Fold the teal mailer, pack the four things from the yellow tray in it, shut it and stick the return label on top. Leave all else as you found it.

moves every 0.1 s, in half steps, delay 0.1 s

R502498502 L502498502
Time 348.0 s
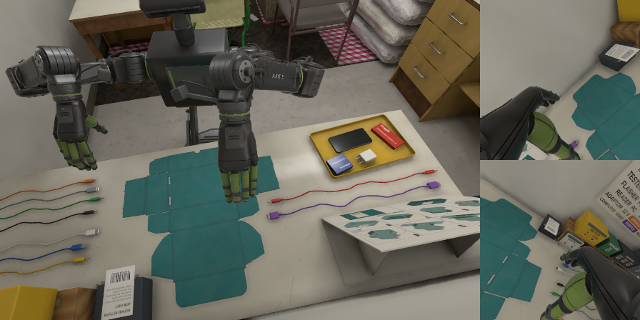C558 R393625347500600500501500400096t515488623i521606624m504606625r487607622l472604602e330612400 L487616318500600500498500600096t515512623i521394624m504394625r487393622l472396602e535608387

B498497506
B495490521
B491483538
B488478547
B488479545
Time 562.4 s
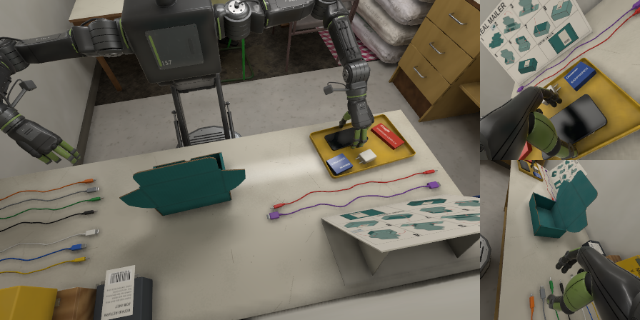C558 R358641351499600500589501455050t515515625i524579625m506579626r490540566l478539559e303607425 L588679390500600498470502595083t516502625i524404626m507404626r490460566l479461560e565606484

L504502485
L502500484
L503500488t499499500
L501502498
L496504505
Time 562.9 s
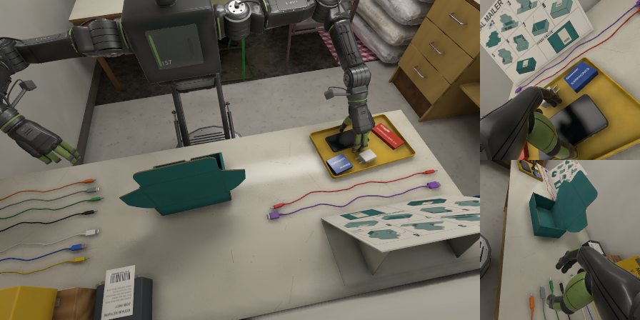C558 R358641351499600500589501455050t515515625i524579625m506579626r490540566l478539559e303607425 L589680387500600498470502595084t515504624i524404626m507404626r490460566l479461560e565607481

hold
L499500502
hold
hold
L499500502
L499506504
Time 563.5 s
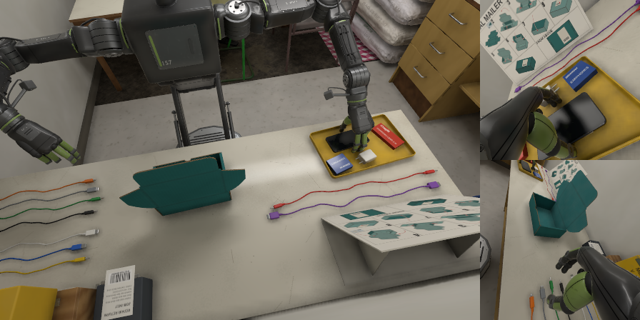C558 R358641351499600500589501455050t515515625i524579625m506579626r490540566l478539559e303607425 L589681388500600498470502595083t515503624i524404626m507404626r490460566l479461560e565607481

L496510505
L498514506t501500500
hold
hold
Lt501496500i500504500m500504500
hold
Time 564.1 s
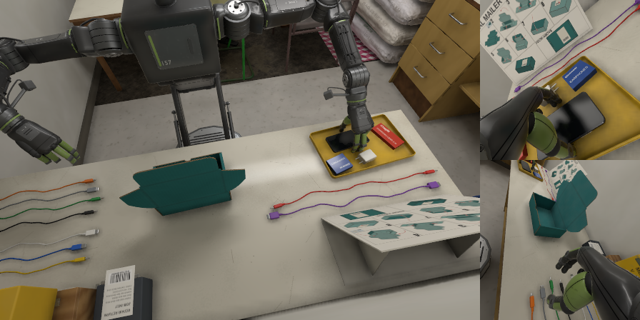C558 R358641351500600500589500455050t515515625i524579625m506579626r490540566l478539559e303607425 L589681388500600498470502595082t514502624i523405626m507404626r490460566l479461560e565607481

Lt501495500i500504500
L499512504t501494501i500504500m500505500
Lt501493501i500504500
Li500504500m500505500
Lt501494500i500504500m500505500
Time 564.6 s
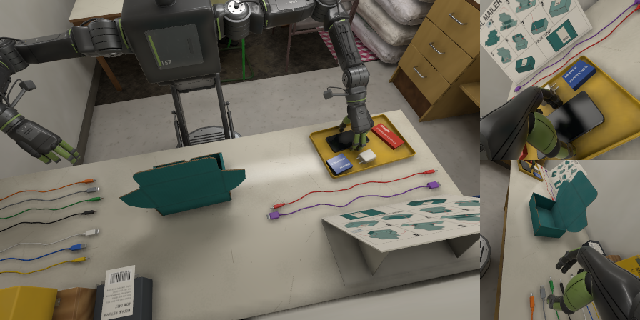C558 R358641351500600500589500455050t515515625i524579625m506579626r490540566l478539559e303607425 L589681389500600498470502595074t514500624i523412626m507409625r490460566l479461560e565607481

Li500504500m500505500
Li500499500m500505500
Lt501492501m500505500
Lm500505500
Lm500505500
L502514501m499500500
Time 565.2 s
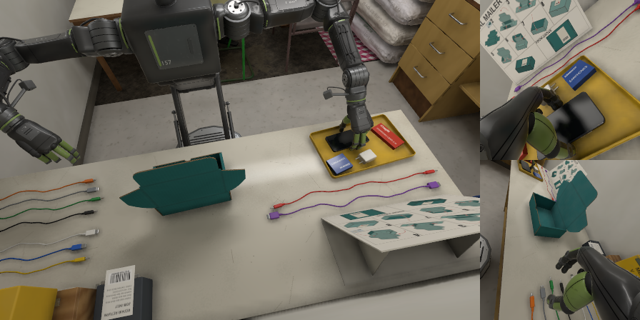C558 R358641351500600500589500455050t515515625i524579625m506579626r490540566l478539559e303607425 L589681389500600498470502595072t514500624i524412626m506415625r490460566l479461560e565607481

hold
L501512502t501495501i500501500m500501500
Lt502486501i500505500m500506500r500499498l500500498
Lt502477500i500510500m500511499r500500497
Lt502472499i499510500m500512498l501500497
Lr500500497
Lt502472498i499508499m500511498r500500497l501499497
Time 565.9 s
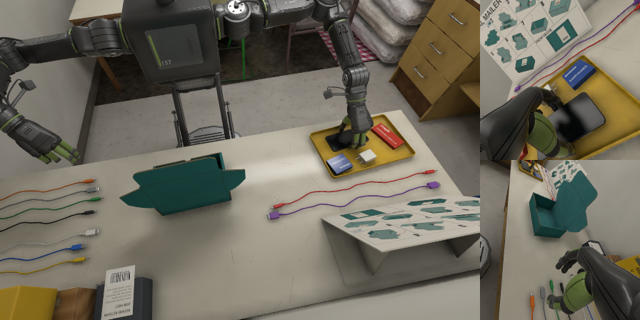C558 R358641351500600500589500455050t515515625i524579625m506579626r490540566l478539559e303607425 L589681389500600499470501595067t514498624i523416626m507416625r490460563l479461557e565607481

L501512498i500509499
Lm499512498r500499497l500500498
Lr500499497l500500498
hold
Lr500499498l500499498
L502510501
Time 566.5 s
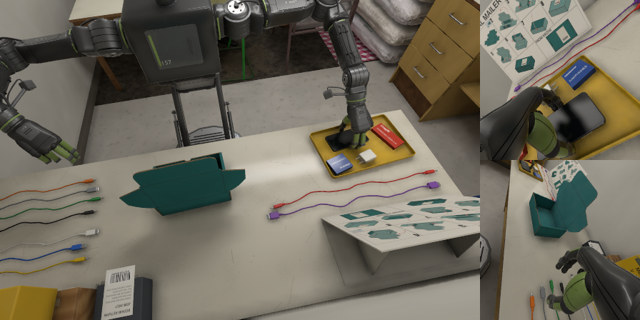C558 R358641351500600500589500455050t515515625i524579625m506579626r490540566l478539559e303607425 L589681389500600499470501595066t514498624i524416625m506417625r490459558l478460552e565607481

L502504501
L500496500r500499499l500499499
L501488498
L501484498
L500486500
hold
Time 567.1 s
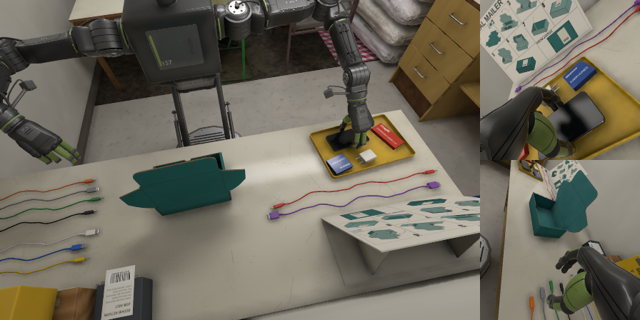C558 R358641351499600500589501455050t515515625i524579625m506579626r490540566l478539559e303607425 L589679389500600498470502595066t515497624i524415625m506416625r490458557l478458551e565607482

hold
hold
L500486500t500473499r500499499
L498470499
L488454499
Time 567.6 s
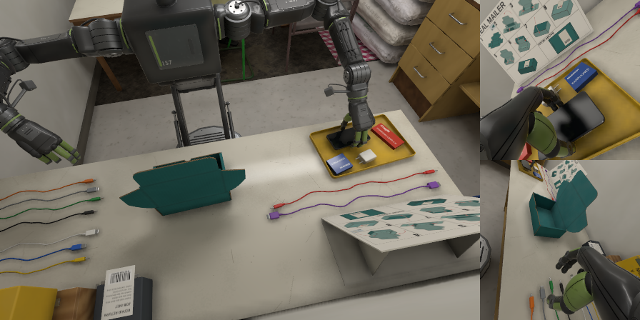C558 R358641351499600500589501455050t515515625i524579625m506579626r490540566l478539559e303607425 L589676389500600498470502595066t514497624i524415625m506416625r490457556l478458551e565606483

L476444495500502500500
L467446491
L456456487
L439464481500502500500
L426466475
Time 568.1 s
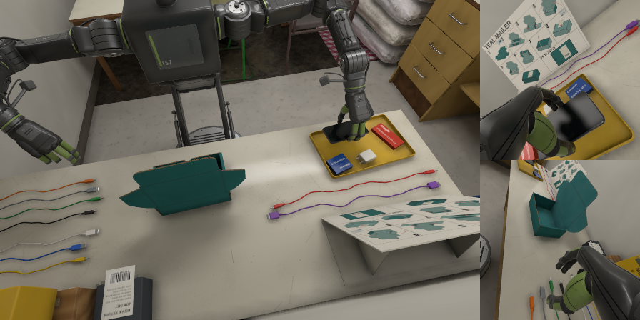C558 R358641351499600500589501455050t515515625i524579625m506579626r490540566l478539559e303607425 L578664386500600498471502596066t514497624i524415625m506416625r490457556l478458551e564605485

L415468470500502500500
L409472468
L404478466502502501500
L404482466502504501500
L407486467
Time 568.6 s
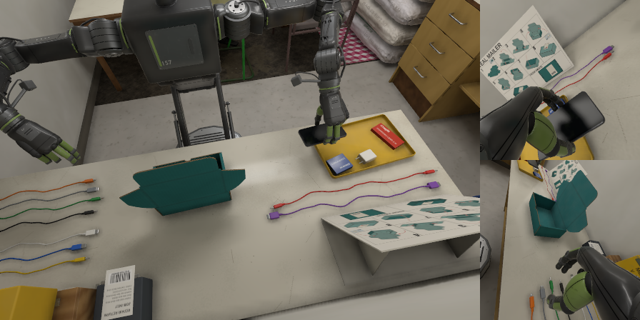C558 R358641351499600500589501455050t515515625i524579625m506579626r490540566l478539559e303607425 L553657378501600498473502596066t514497624i524415625m506416625r490457556l478458551e566607476

L411490471500502500500
L413492471
L415494472500502500500e504508428
L415496470
L415496470500502500500
